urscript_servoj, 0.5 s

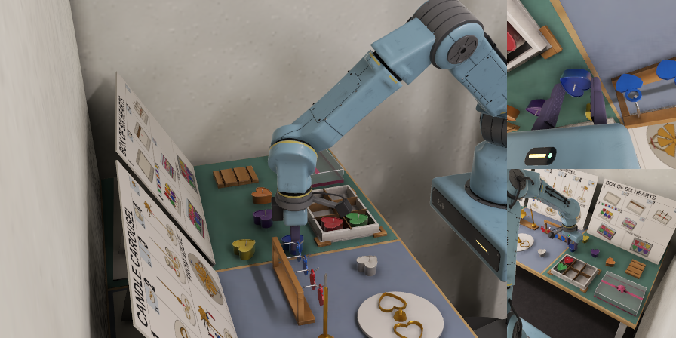R joints -35 45 -32 96 16 55 -12, 586 132 32, 0 0 -100, 22 97 0, 41. Torso joints 467. Camera 878 1160 745, -18 -87 -46, -97 23 -4
servoj([-0.6053, 0.7925, -0.5511, 1.6828, 0.2747, 0.9628, -0.2121])
rq_move(110)
set_torso([0.467])

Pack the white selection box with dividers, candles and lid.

servoj([-0.6729, 0.6477, -0.6622, 1.8347, 0.2583, 0.9824, -0.0832])
rq_move(145)
